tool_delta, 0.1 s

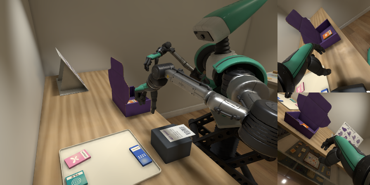R 85 330 1188, -23 96 -17, -82 -28 -49, 33, tips 15 23 124, 24 71 126, 6 71 125, -9 40 66, -22 39 60. L 40 350 662, -2 100 2, 51 3 -86, 69, tips 15 -5 125, 24 -88 125, 6 -89 125, -10 -41 66, -21 -40 59. Base. Camera 475, 0 39 92, 100 -1 0

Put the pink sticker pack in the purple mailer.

R500500500500500500499t500500500i500500500r500500500l500500500 L459526503499500495501t500500500i500500500m500500500r500500500l500500500 B500500500
